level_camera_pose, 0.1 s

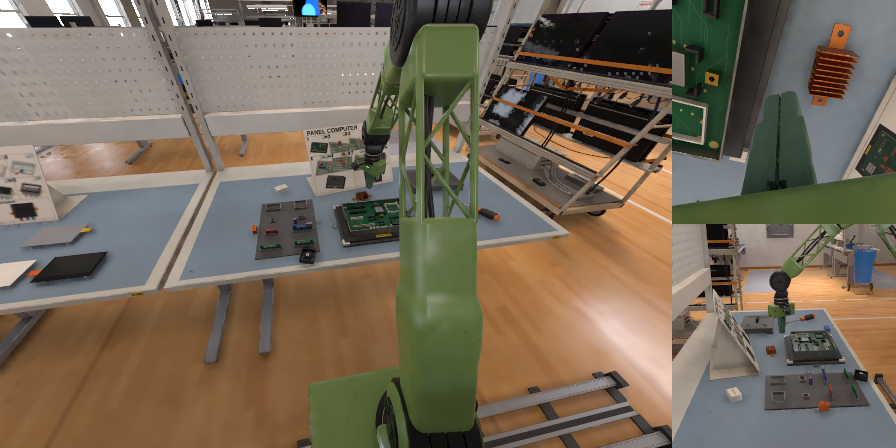R 143 536 834, 0 100 0, -67 0 75, 0. Base. Camera 618, 0 66 75, 100 0 0
R536634458500600500433500575000 B500500500

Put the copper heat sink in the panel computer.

R535633459500600500434500575040
